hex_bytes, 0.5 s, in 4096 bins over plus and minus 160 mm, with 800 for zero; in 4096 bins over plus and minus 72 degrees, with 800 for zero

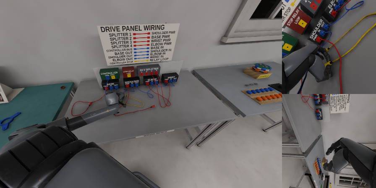R 577 314 130, 68 63 37, -33 -19 93, 17, tips 16 23 123, 26 69 125, 6 44 75, -13 40 67. L -174 595 527, -18 96 19, -27 14 -95, 0, tips 17 -35 107, 25 -58 108, 6 -45 63, -14 -43 56. Base. Head 30 44. Camera 597, 0 69 72, 100 0 0

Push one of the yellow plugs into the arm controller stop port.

800800800800800800D378008008008008008008008008008008008007F080581C856661828FFF800800800800800800800800800800800800800800800800800
